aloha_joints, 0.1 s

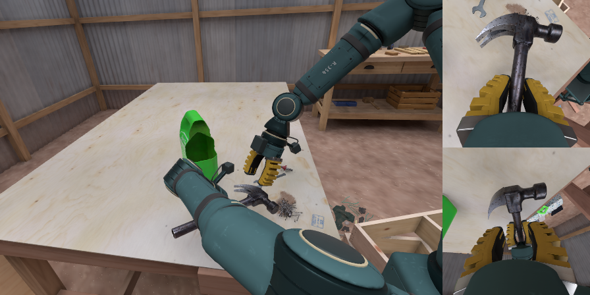R joints 81 23 53 123 161 -24 -61, 440 -371 186, 36 30 -88, -64 77 0, 40. L joints -22 92 39 39 -24 74 -95, 513 -311 107, -44 -37 -82, -64 77 0, 19. Torso joints 108. Camera 447 147 575, 15 -85 -50, -99 -14 -4
[-0.392, 1.613, 0.678, 0.687, -0.426, 1.292, -1.653, 0.21, 1.410, 0.398, 0.921, 2.154, 2.817, -0.426, -1.068, 0.45, 0.108]

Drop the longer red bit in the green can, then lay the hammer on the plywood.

[-0.386, 1.613, 0.693, 0.689, -0.408, 1.300, -1.655, 0.08, 1.411, 0.397, 0.921, 2.156, 2.817, -0.424, -1.068, 0.44, 0.108]
